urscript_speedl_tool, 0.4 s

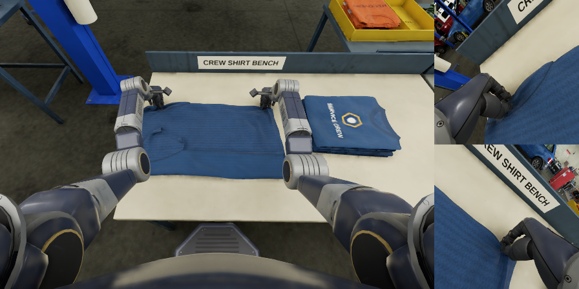R 217 668 584, 0 100 -3, -4 3 100, 0, tips 16 43 124, 22 51 126, 8 53 127, -13 47 121, -28 49 109. L -265 666 589, 0 100 -3, -3 -3 -100, 0, tips 14 -39 124, 22 -51 126, 5 -49 125, -12 -47 121, -28 -49 109. Base. Head 0 60. Camera 685, 0 87 50, 100 0 0

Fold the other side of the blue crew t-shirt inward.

speedl(in_tool([-0.008, -0.032, -0.086, -0.20, -0.01, -0.02]), a=5) # right
rq_move(255) # right
set_thumb([0.000, 0.000, 0.000]) # right
set_index([0.000, 0.000, 0.000]) # right
set_middle([0.000, 0.000, 0.000]) # right
set_ring([0.000, 0.000, 0.000]) # right
set_little([0.000, 0.000, 0.000]) # right
speedl(in_tool([-0.003, 0.028, -0.080, 0.19, -0.01, 0.00]), a=5) # left
rq_move(255) # left
set_thumb([0.000, 0.000, 0.000]) # left
set_index([0.000, 0.000, 0.000]) # left
set_middle([0.000, 0.000, 0.000]) # left
set_ring([0.000, 0.000, 0.000]) # left
set_little([0.000, 0.000, 0.000]) # left
set_base([0.000, 0.000, 0.000])
set_head([0.00, 0.00])
